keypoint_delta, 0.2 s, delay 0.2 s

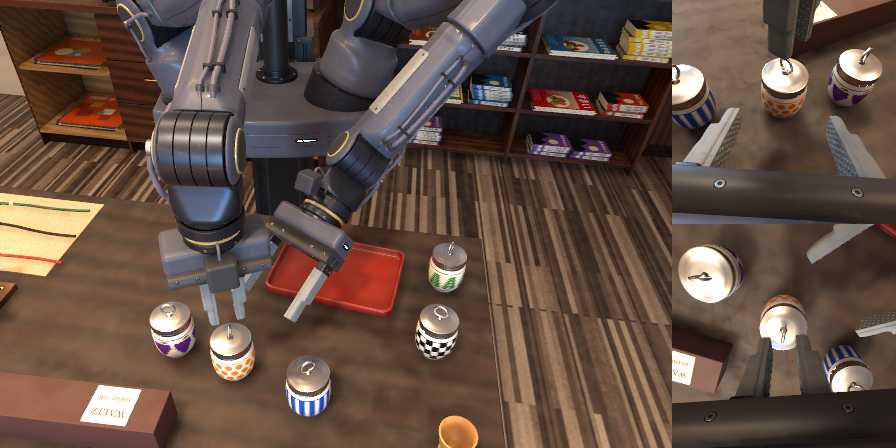R -120 475 413, 0 100 0, 94 0 33, 20. L -75 511 470, -52 56 -65, -78 1 62, 75. Camera 1371, 2 63 77, 100 -3 0

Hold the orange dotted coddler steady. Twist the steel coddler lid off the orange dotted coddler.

R500521499498499505501499496 L477526470
